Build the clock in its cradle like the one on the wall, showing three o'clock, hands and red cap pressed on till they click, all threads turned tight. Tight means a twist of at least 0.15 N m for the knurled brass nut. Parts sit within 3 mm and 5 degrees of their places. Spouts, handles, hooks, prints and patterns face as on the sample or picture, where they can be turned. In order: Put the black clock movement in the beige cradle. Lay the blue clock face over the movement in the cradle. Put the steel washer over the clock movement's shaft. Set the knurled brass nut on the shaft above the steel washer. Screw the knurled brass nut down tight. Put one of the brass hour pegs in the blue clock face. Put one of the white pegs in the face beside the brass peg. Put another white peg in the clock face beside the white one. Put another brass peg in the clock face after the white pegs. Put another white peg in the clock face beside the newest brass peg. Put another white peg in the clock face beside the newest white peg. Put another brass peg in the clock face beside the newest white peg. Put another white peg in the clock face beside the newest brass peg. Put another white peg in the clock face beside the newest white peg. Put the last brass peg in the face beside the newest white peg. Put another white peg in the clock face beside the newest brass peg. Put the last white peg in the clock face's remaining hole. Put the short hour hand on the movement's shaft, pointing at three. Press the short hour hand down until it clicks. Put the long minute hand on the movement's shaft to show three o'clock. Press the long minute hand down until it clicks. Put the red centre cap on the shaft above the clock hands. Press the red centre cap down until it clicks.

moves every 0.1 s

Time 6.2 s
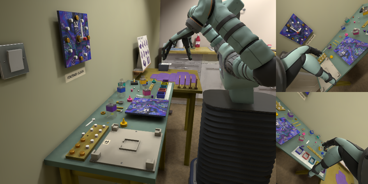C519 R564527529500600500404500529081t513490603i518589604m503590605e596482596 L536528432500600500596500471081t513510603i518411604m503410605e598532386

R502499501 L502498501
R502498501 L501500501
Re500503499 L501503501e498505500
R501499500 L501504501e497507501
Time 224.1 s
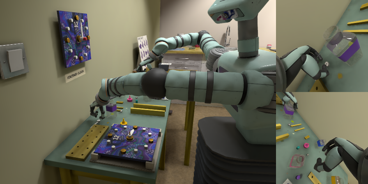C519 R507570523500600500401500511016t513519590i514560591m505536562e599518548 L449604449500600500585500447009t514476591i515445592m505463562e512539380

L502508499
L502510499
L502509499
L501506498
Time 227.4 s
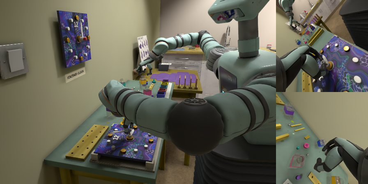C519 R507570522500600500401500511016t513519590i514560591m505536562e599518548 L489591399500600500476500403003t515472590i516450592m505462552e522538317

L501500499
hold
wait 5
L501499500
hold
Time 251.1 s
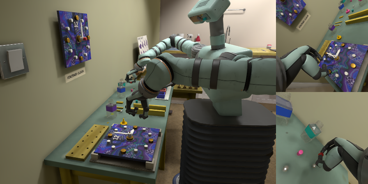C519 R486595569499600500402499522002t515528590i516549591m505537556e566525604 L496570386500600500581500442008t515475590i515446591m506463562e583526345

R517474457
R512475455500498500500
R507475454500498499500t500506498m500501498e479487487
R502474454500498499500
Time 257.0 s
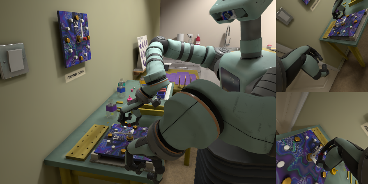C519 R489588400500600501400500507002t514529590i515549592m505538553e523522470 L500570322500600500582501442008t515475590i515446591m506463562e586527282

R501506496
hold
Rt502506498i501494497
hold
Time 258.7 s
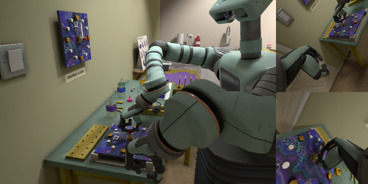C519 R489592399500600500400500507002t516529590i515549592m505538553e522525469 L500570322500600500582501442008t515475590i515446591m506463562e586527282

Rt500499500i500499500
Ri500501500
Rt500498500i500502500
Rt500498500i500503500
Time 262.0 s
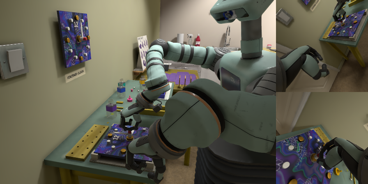C519 R490591399499600499400499506000t515534589i517542590m506537558e522525469 L500570322500600500581501442008t515475590i515446591m506463562e586526282

Rm500500497
hold
Rm500500498
Rm500501498
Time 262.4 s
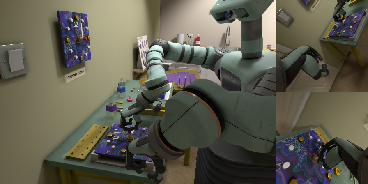C519 R489591399499600499400499506000t514534589i517542589m506537555e522525469 L500570322500600500581501442008t515475590i515446591m506463562e586526282

hold
hold
R501510502
R501511502
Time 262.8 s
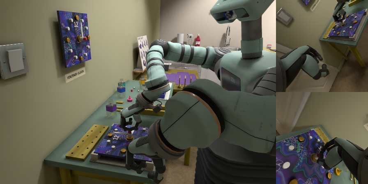C519 R489591399499600499400499507000t514534589i517542589m506538553e522525469 L500570322500600500581501442008t515475590i515446591m506463562e586526282

R501512502
R501513502i501492497
hold
R501513502t502509497
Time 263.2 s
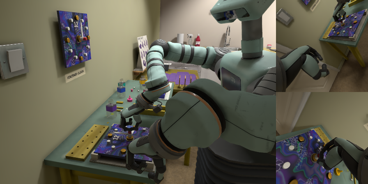C519 R489591399499600499400499506000t514534588i517542589m506538553e522525469 L500570322500600500581501442008t515475590i515446591m506463562e586526282

hold
hold
R501506503t502507499i501495499
R501500503t500496503i499506502m500500503
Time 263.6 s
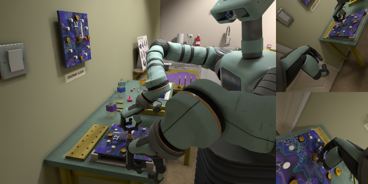C519 R489591399499600499400499506000t514534588i517542589m506538553e522525469 L500570322500600500582501442008t515475590i515446591m506463562e586526282

R501497502t499484503i497519503m500498507
R501493501t499480502i497524502m500499506
R503489501t499480501i497521500m500500505
R506484502t499489500i498510499m500501504
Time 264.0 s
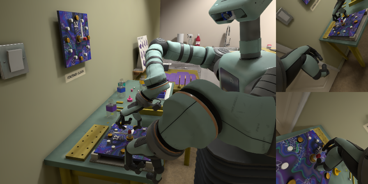C519 R489589399500600500400500507020t514517591i514563592m506536559e523523469 L499570322500600500582500442008t515475590i515446591m506463562e586527282

R512477502t500496499
R518471502
R521468503i500499500
R521469503e506482504
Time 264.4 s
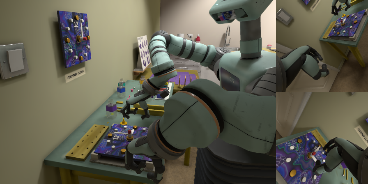C519 R496577400500600500400500507026t514513590i513566591m506537562e525514471 L500570322500600501582501442008t515475590i515446591m506463562e586527282

R516476502
R510485502
R505493502
hold
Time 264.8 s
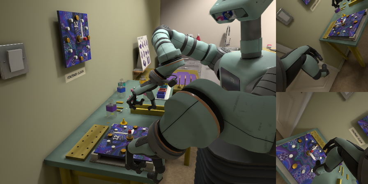C519 R501570400500600500400500507026t514513590i513565591m506537562e527509472 L500570322500600500582501442008t515475590i515446591m506463562e586527282

hold
hold
hold
hold
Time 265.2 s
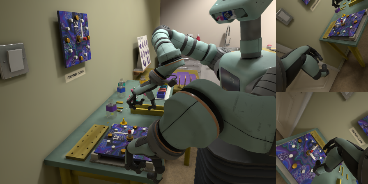C519 R501570400500600500400500507026t514513590i513565591m506537562e527509472 L500570322500600500582501442008t515475590i515446591m506463562e586527282

hold
hold
hold
hold
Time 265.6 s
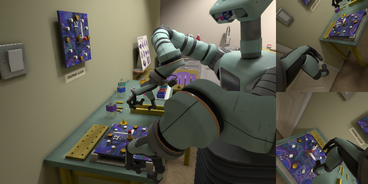C519 R501570400500600500400500507026t514513590i513565591m506537562e527509472 L500570322500600500582501442008t515475590i515446591m506463562e586527282

done
